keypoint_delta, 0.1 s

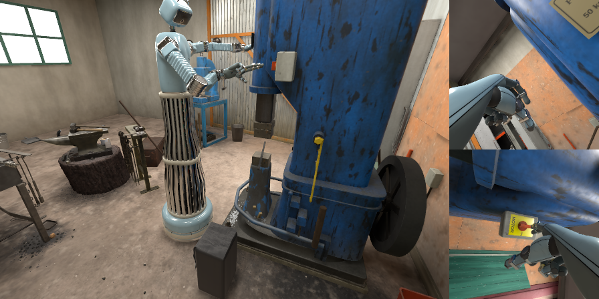R 138 92 1320, 32 29 -90, 87 -47 16, 108, tips 41 69 127, 28 202 91, 13 204 106, -10 58 62, -22 57 57. L 317 -42 1845, 60 79 -11, -78 61 13, 41, tips 16 -60 127, 26 -118 128, 7 -118 127, -10 -63 72, -21 -61 63. Camera 1481, 0 40 91, 100 0 0

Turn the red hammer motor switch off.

R470499503505514508501506502t500499500i501502497m493495506r500499500l500500500 L500500500504498499497503501t500501500i500500500m500500500r500500499l501500500
